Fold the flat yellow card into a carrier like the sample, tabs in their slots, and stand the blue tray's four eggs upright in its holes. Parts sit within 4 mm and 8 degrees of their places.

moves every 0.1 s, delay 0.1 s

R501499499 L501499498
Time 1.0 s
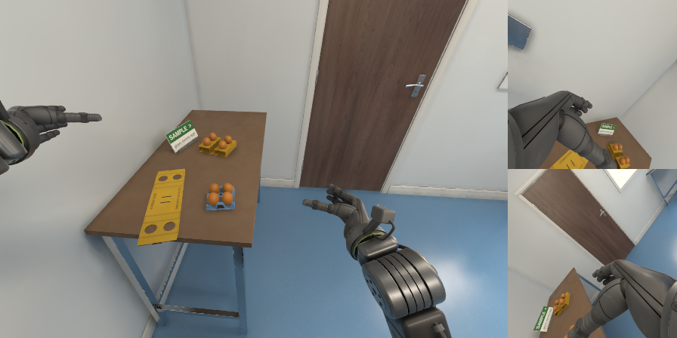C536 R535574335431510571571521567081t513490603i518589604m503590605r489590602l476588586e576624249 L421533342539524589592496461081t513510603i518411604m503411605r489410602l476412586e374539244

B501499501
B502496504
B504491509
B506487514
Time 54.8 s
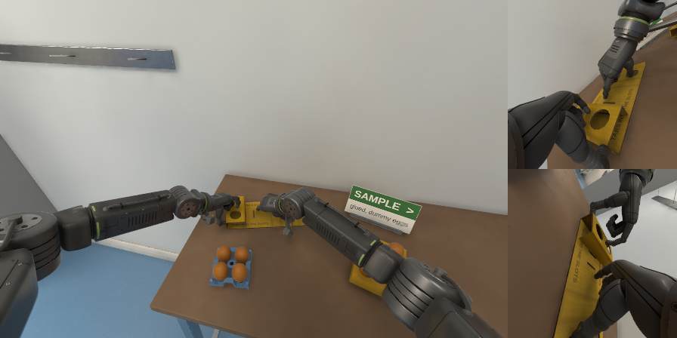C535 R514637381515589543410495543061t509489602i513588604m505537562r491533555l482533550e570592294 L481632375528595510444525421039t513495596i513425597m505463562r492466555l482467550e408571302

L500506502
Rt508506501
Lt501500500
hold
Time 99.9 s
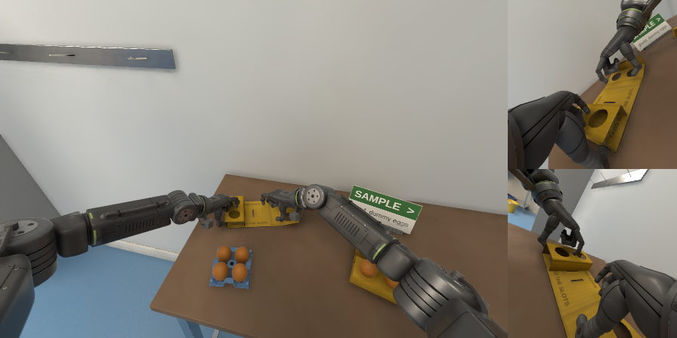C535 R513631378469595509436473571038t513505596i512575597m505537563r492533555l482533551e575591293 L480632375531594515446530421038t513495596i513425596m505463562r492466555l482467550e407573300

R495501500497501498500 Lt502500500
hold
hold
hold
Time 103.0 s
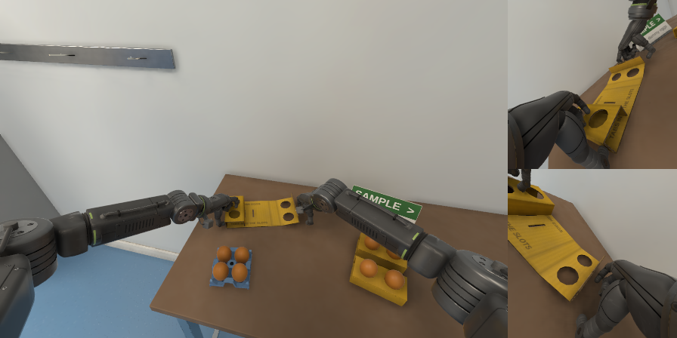C535 R541634377500600501480499598038t513505596i512575597m505537563r492533555l482533551e587583292 L480632375531594515446530421039t513496596i512426597m505463562r492466555l482467550e407573300

R494502500
R495502500
hold
R498500500501498502500
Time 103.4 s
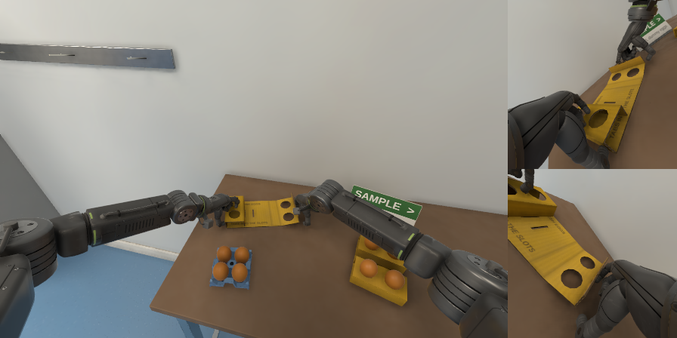C535 R539635377500600501480499598038t513505596i512575597m505537563r492533555l482533551e586583292 L480632375531594515446530421038t513496596i513426596m505463562r492466555l482467550e407573300

R499498501502496503500
R500495501503492505500
R500492501504488506500i501499500
R500491501505484508500
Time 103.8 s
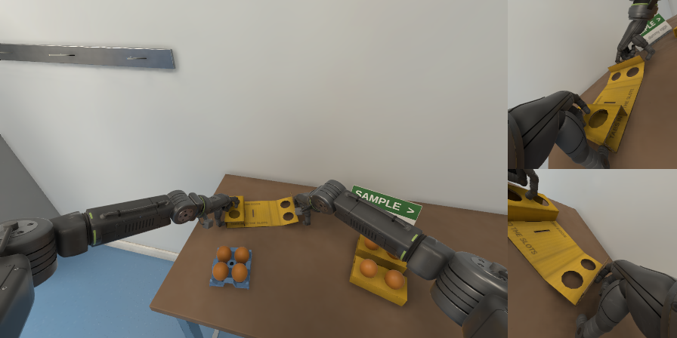C535 R539634377497600503475496597038t513505596i512574597m505537563r492533555l482533551e587584291 L480632375531594515446530421038t513496596i513426596m505463562r492466555l482467550e407573300

R499490501506482509500
R497490502506482509500
R494490502505483509500 Lt502499500
R491488503505484508500i502499501
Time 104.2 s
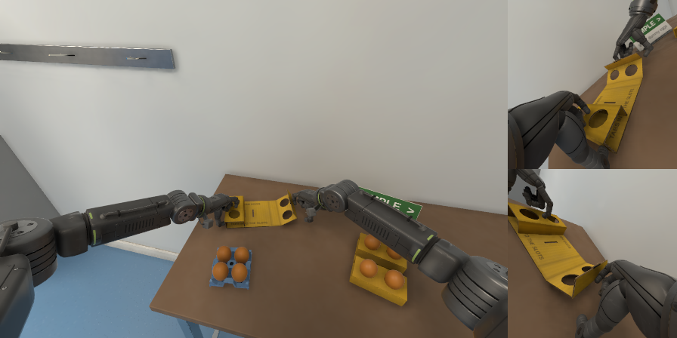C535 R538630378486599508458487590038t513505596i512574596m505537563r492533555l482533551e590584289 L480632375531594515446530421038t513496596i513426596m505463562r492466555l482467550e407573300

R488487503505484508500
R484486503505484507500
R482486502505483507500 Li501507503
R480488502504485507500i502500500
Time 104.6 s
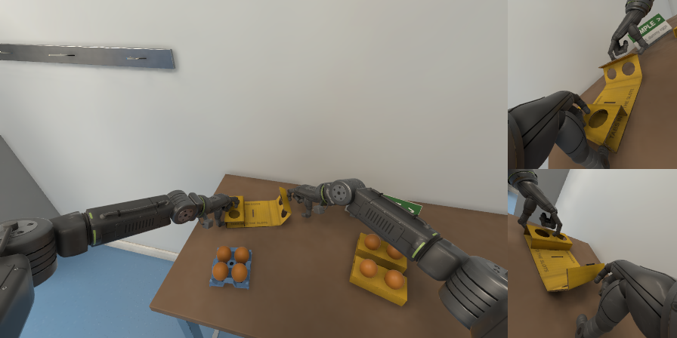C535 R534626379476597510444478580038t513505596i512574597m505537563r492533555l482533551e589584290 L480632375531594515446530421038t513496596i513426596m505463562r492466555l482467550e407573300

R479490501504488507500
R478493501504492506500
R478496500504495505500
R485498501i499501500 Li500507502
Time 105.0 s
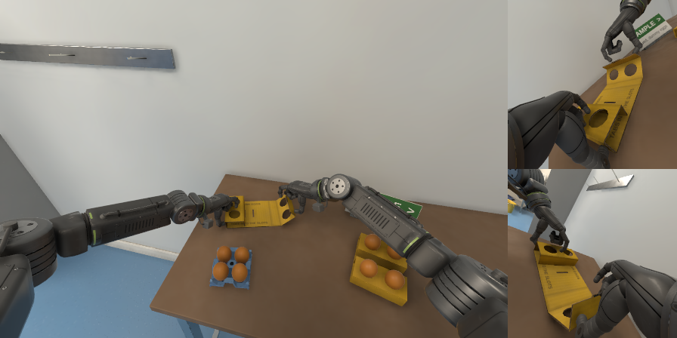C535 R526622379468594511436470571038t513504596i514573597m505537563r492533555l482533551e586585291 L480632375531594515446530421039t513495596i513426597m505463562r492466555l482467550e407573300

R492500501
Lt501500500
Ri499500500
Li500508503
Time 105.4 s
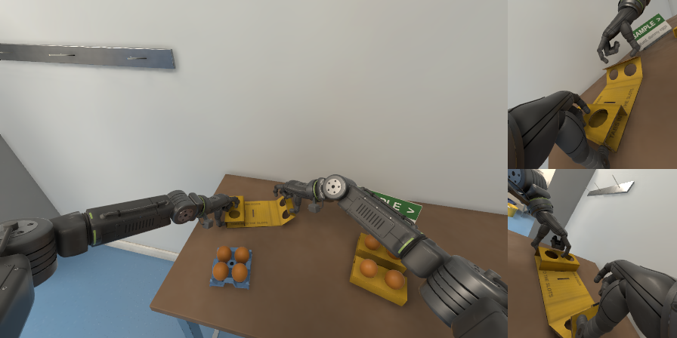C535 R523622379466593512436468569039t512504596i513574597m505537563r492533555l482533551e584586291 L480632375531594515446530421039t513496596i513425596m505463562r492466555l482467550e407573300

hold
R506499500498503500500
R517497500494507501500e512491498
R526495500489512502500e517488497
R528496500486515504500
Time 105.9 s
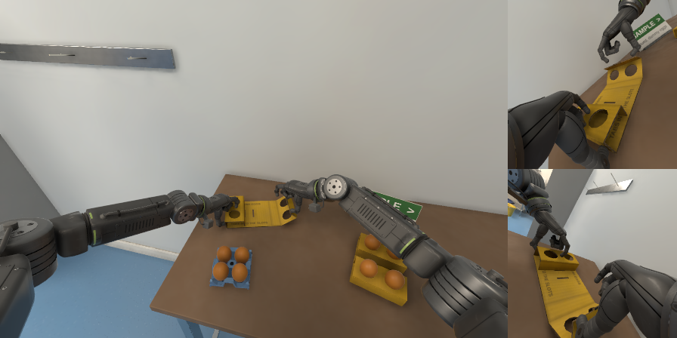C535 R525621379466593511438469572038t513504596i513574597m505537563r492533555l482533551e585586291 L480632375531594515446530421039t513496596i513426597m505463562r492466555l482467550e407573300

R525498499485516505500
R521500500485517506500
R519502500485517507500
R517504500485517508500
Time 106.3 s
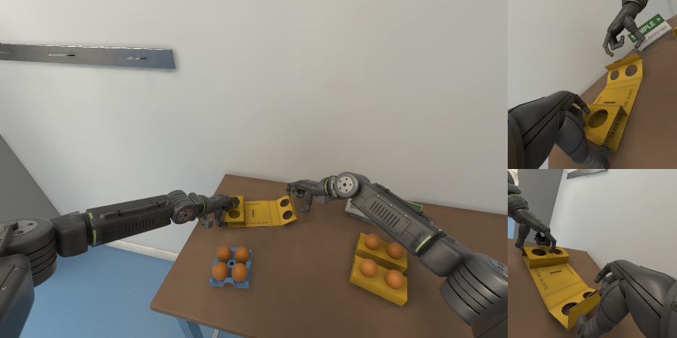C535 R533620378462593502453479585038t513504596i513574597m505537563r492533555l482533551e590583290 L480632375531594515446530421039t513496596i512426597m505463562r492466555l482467550e407573300

R515507499486516508500
R514509499486516509500
R513512500487516510500
R511515500488517511500 Li501508502
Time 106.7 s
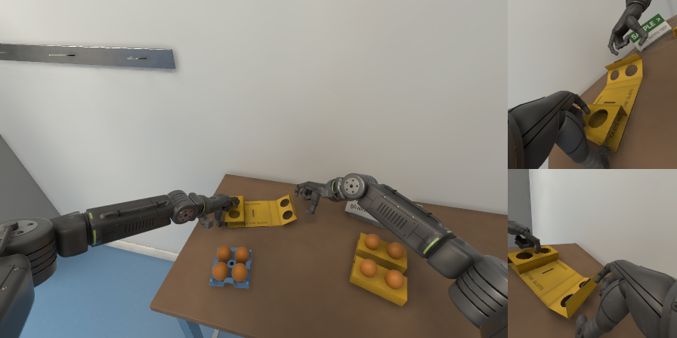C535 R538621377454589495471490595038t513504596i513574597m505537563r492533555l482533551e592582289 L480632375531594515446530421039t513496596i512426597m505463562r492466555l482467550e407573300

R508514500490514509500
R505510500494509506500 Lt501499499
hold
hold
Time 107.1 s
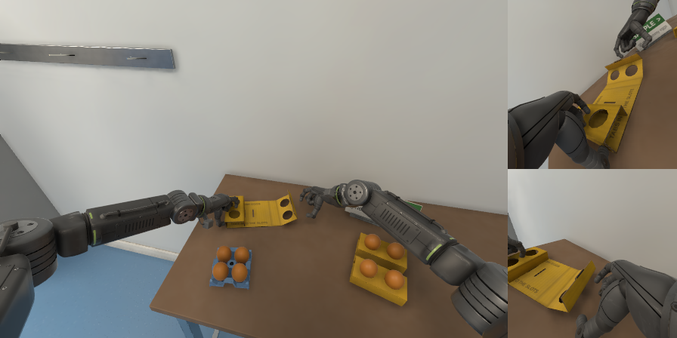C535 R541625377444582493488500599038t513504596i513574597m505537563r492533555l482533551e593584287 L480632375531594515446530421039t513496596i513426596m505463562r492466555l482467550e407573300

Lt501499500
hold
R500502501
R499507501
R497513501
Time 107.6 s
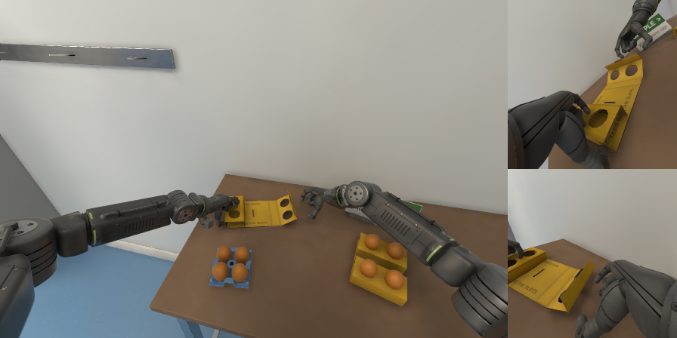C535 R541626377443582493489500599038t513504596i513574597m505537563r492533555l482533551e593585287 L480632375531594515446530421038t513495596i513426596m505463562r492466555l482467550e407573300

R496517501
R495518500
R494515500
R494512500
